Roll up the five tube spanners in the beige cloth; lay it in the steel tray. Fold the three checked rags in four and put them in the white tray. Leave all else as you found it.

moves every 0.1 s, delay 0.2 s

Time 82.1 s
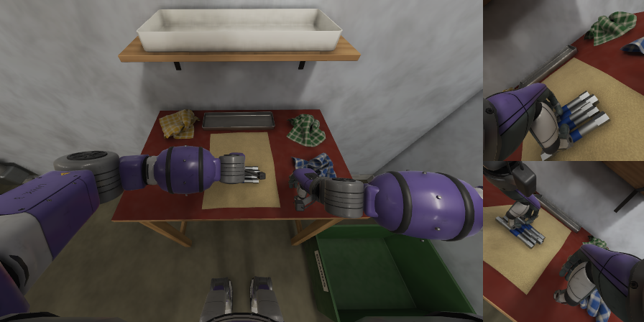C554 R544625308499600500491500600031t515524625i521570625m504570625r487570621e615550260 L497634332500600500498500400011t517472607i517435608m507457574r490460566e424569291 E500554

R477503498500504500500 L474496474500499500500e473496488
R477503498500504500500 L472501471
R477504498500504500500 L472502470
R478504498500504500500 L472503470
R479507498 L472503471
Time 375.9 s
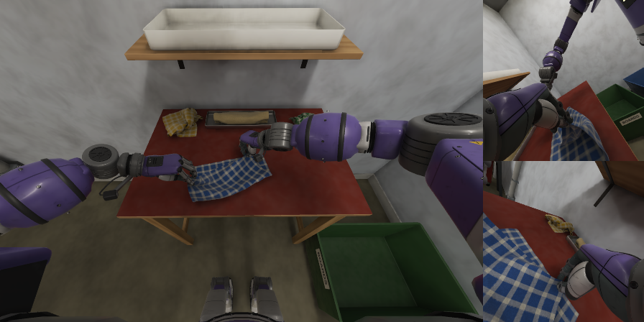C554 R505625350494599508438490578000t516542622i521556625m504556624r487552621e585550294 L459611312547588508413548486000t514451623i526453624m504449627r487453622e382559246 E500554

R513480485503508502500 L501497496
R514479484503508502500 L501497496500498501500
R513479485503508502500 L501497496500498501500
R513481485503508502500 L501497497500498501500
R514483483503508502500 L501498497
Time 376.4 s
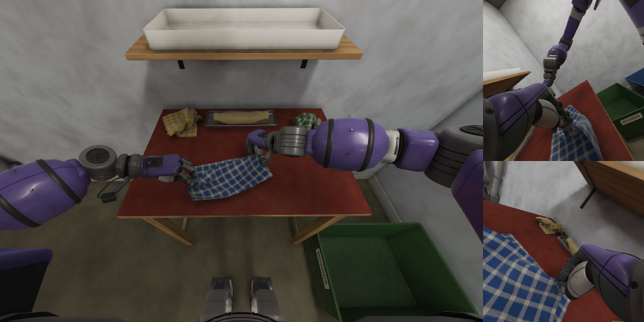C554 R511616343492599514449484584000t516542622i521556625m504556624r487552621e595550287 L460609310546589509413547483000t514451623i526453624m504449627r487453622e380557245 E500554

R515485481503509501500e516497485 L501497497500498501500
R515489480503509501500e514498485 L501497496500498501500
R515491479504508501500e514501484 L501497496500498501500
R516493478504508501500e514503482 L501498496499498501500
R516493478504508502500e513503482 L502497497
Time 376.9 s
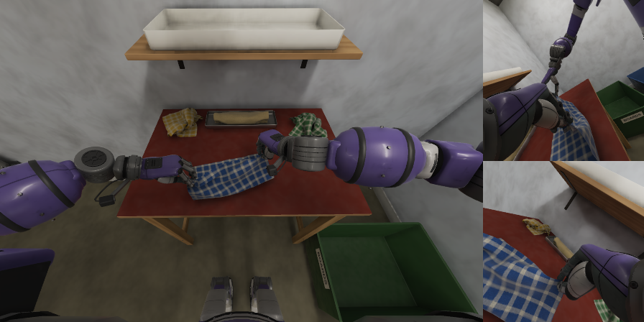C554 R519607334492597521463477590000t516542622i521556625m504556624r487552621e603550279 L460608309544589510413545480000t514451623i526453625m504449627r487453622e379554244 E500554

R513493482503507501500 L501497498500499501500
R510497487502505501500 L501499498500499500500
R505498494 L500499500500499500500
R502500498500501500500
L500500500
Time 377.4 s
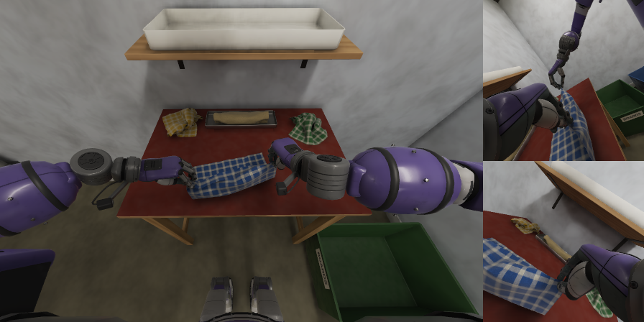C554 R526604325492596528475471592000t516542622i521557625m504556624r487552621e609551271 L461607307542590511413543478000t514451623i526453625m504449627r487453622e378552243 E500554

hold
hold
hold
hold
hold
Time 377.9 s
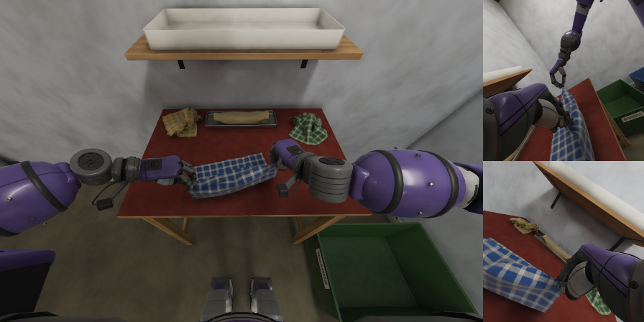C554 R527603324493596528476471593000t516542622i521557625m504556624r487552621e609551270 L461607307542590511413544478000t514451623i526453625m504449627r487453622e378552243 E500554

R498502505499500500500 L499502503500500501500
R497504511498500499500 L497505507500500502500
R495507518497500499500 L495508512499500503500
R495509522496500499500 L495511515499500505500
R494511524495500499500 L494512516498499506500
R494512523495499499500 L494512516499499505500
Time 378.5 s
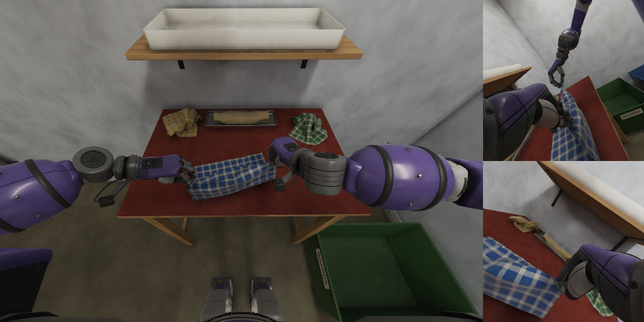C554 R526605328493596526476473593000t516542622i521557625m504556624r487552621e607552273 L459608310540591510412541478000t514451623i526453625m504449627r487453622e379553245 E500554

R494513522495499499500e486498516 L494512516499500505500
R494514522495500498500 L495513516499500506500
R494515522495500498500 L495513517498500506500e507505516
R495516521494500498500 L496514516498500506500
R495517520494500499500 L496513515499500506500
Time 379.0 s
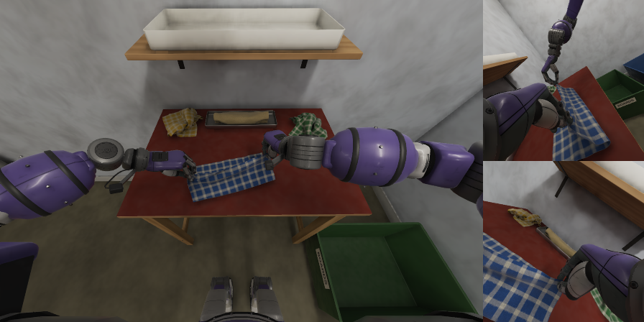C554 R522612340496598517475483595000t516542622i521556625m504556624r487552621e600552282 L456615318531595508408532476000t514451623i526453625m504449627r487453622e382558251 E500554

R495517519495500499500 L496514514499500507500
R495519518496500499500 L496514514498500507500
R495520517496500499500 L497515514498500507500
R496521516496500499500 L497516514499499506500
R497519515496500499500 L497515513499499506500
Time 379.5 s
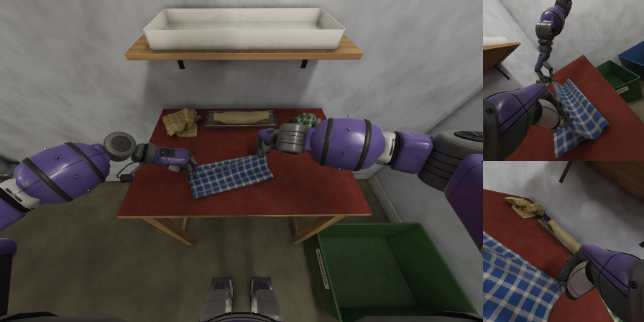C554 R520621349498600507474493596000t516542622i521556625m504556624r487552621e592553288 L454622326520598505405521476000t514450623i526453625m504449627r487453622e387562259 E500554

R497516512497500499500 L498512510499500505500
R497512509498500499500e488500507 L499509508499500504500
R499507505 L499505504
L499502502500500501500
hold
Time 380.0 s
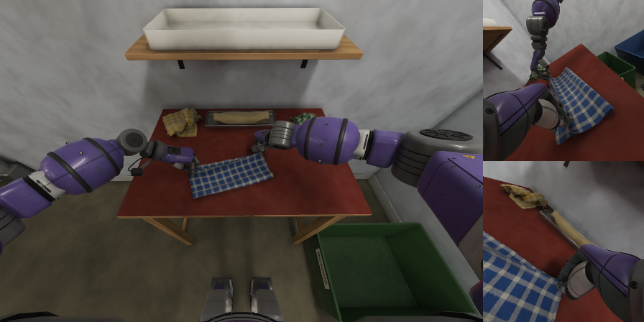C554 R518630356500600500474500597000t516542622i521556625m504556624r487552621e584556292 L452630332511599503404511475000t513450623i526453624m504449627r487453622e392565264 E500554

hold
hold
L500499500
hold
R500501500 L500501500500500501500
R499503500 L500503501
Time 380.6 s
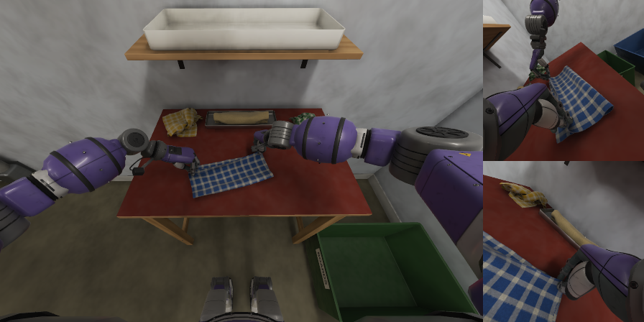C554 R518631357500600500474500597000t516542622i521556625m504556624r487552621e583556293 L452630332510599503404510475000t513450623i526453624m504449627r487453622e392565265 E500554

R499506501 L500505502499500502500
R498509501 L500508503499500504500
R498510501 L501510504499500504500
R499509501 L501508503499500503500
R500507501 L500505502499500503500
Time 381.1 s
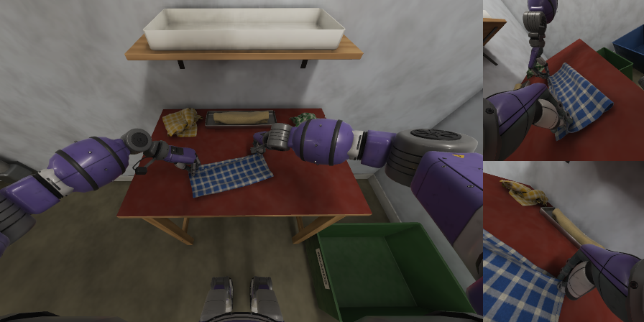C554 R517633357500600500474500597000t516542622i521556625m504556625r487552621e582557293 L452633333506600502403506475000t513450623i526453624m504449627r487453622e393565266 E500554

hold
hold
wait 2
Rt501514495i499489496m500496498 Lt504484493m501510495
Rt501505498i499496498m500501499r500505501 L500500501t503496498i495501499m500502497r500494500
R500499500t500492501i500506500m500508500r500513501 Lt502513501i496488501m500490498r500487500
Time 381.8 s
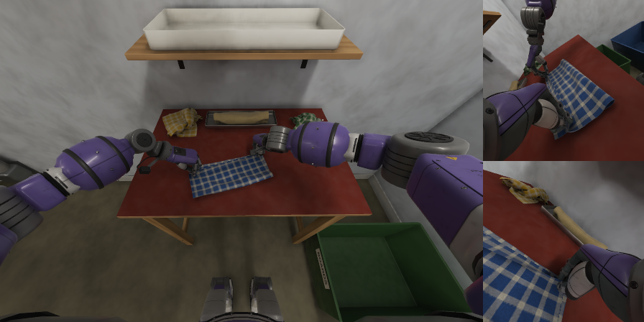C554 R517636357500600500474500597000t516542622i521556625m504556625r487552621e581559293 L452634334503600501403503475000t513450623i526454624m504449627r487453622e395566268 E500554

Rt499484502i500511500m500511501r500511500 Lt502520501i497485500m500484498r500483501
Rt499482502i500512500m500511501r500509499 Lt503527502i499479501m500485499r501489500
Rt499489502m500506501r500507500 Lt505526502i498481499m501489499r500490499
Ri500503500r500505500 Lt501510500i499491500m501496500r500495499
Lt500501500i499499500m501500500
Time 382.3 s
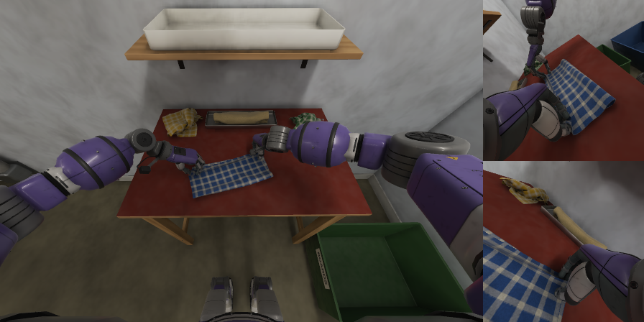C554 R517635357500600500474500597025t515527624i521567625m504568625r487565621e581558293 L452634334503600500403503475020t515470624i522436626m503434625r488437622e395566268 E500554

Li500500501m500499500
R499499501 L500499500t500489499i500502500m500501500r500502500
Lt501482496i500507498m500504499
R500498501 L499498500t502478494i500510497m500506499
Lt499506501i500500501m500501500r500498500
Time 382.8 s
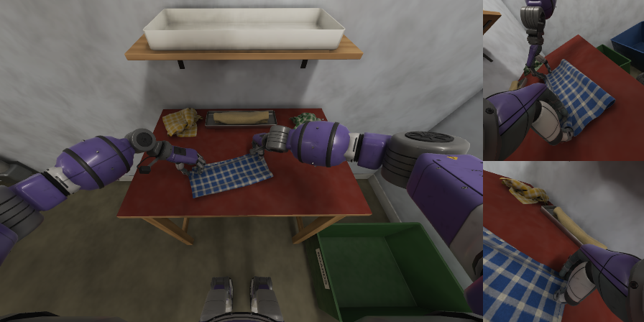C554 R517635357500600500474500597029t515525625i521569625m504569626r487569621e581558293 L452634334503600500403503475028t515473624i521430626m504431625r487433621e395566268 E500554

R500499501 L500498501m500498501
Li500495502
hold
R500499500
hold
